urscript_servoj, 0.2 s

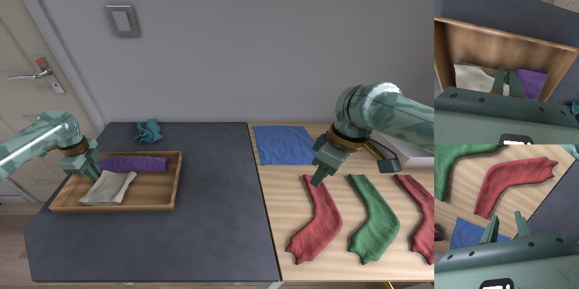R joints 89 57 -73 114 127 -121 57, 473 -267 134, 1 0 -100, -65 76 -1, 35. L joints 70 52 -57 76 106 -111 -37, 565 410 24, 0 0 -100, 100 -1 0, 12. Torso joints 240. Base. Head 0 42. Camera 193 0 500, 74 0 -67, 0 -100 0
servoj([1.5519, 0.9927, -1.2674, 1.9980, 2.2150, -2.1189, 0.9990]) # right
rq_move(175) # right
servoj([1.2163, 0.9100, -0.9971, 1.3246, 1.8453, -1.9331, -0.6372]) # left
rq_move(227) # left
set_torso([0.240])
set_base([0.000, 0.000, 0.0000])
set_head([-0.0016, 0.7331])

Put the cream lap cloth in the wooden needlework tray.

servoj([1.2189, 0.9126, -0.9940, 1.3148, 1.8479, -1.9356, -0.6482]) # left
set_base([0.000, 0.000, -0.0002])
